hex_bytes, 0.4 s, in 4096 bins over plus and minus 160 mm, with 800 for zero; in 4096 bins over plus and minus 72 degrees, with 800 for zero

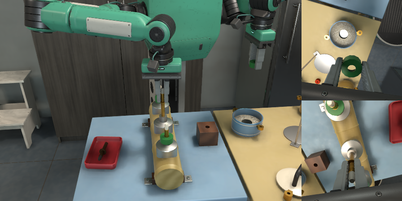R 20 428 766, 1 100 1, -100 1 8, 11. L 335 384 904, 0 100 0, -13 0 99, 36. Camera 627, -2 49 87, 100 4 0

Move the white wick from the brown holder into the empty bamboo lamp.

8058059C4800800800FFF800800800800800800C43
